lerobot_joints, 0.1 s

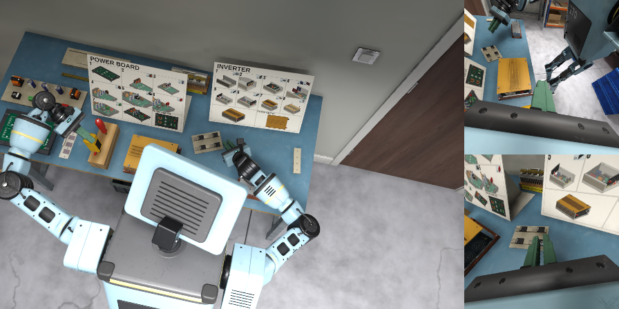R joints 73 40 -65 106 -140 45 26, 586 -88 107, 63 53 -57, 64 -77 1, 8. L joints 110 74 -80 81 -36 106 -92, 414 401 288, -29 -76 -58, -94 35 0, 0. Torso joints 449. Base. Camera -60 -144 1738, 35 1 -94, 20 -98 6
{"right_j1.pos": 73.0, "right_j2.pos": 39.8, "right_j3.pos": -64.6, "right_j4.pos": 106.3, "right_j5.pos": -139.7, "right_j6.pos": 44.8, "right_j7.pos": 26.2, "right_grip.pos": 7, "left_j1.pos": 109.6, "left_j2.pos": 74.3, "left_j3.pos": -80.1, "left_j4.pos": 80.8, "left_j5.pos": -36.2, "left_j6.pos": 106.2, "left_j7.pos": -91.9, "left_grip.pos": 0, "t1.pos": 448.9, "forward.pos": 0.0, "left.pos": 0.0, "turn_left.pos": 0.0}

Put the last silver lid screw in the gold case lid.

{"right_j1.pos": 73.1, "right_j2.pos": 33.4, "right_j3.pos": -65.8, "right_j4.pos": 105.5, "right_j5.pos": -142.6, "right_j6.pos": 47.4, "right_j7.pos": 27.1, "right_grip.pos": 0, "left_j1.pos": 109.4, "left_j2.pos": 74.2, "left_j3.pos": -80.3, "left_j4.pos": 80.7, "left_j5.pos": -36.3, "left_j6.pos": 106.1, "left_j7.pos": -92.1, "left_grip.pos": 0, "t1.pos": 449.8, "forward.pos": 0.0, "left.pos": 0.0, "turn_left.pos": 0.0}
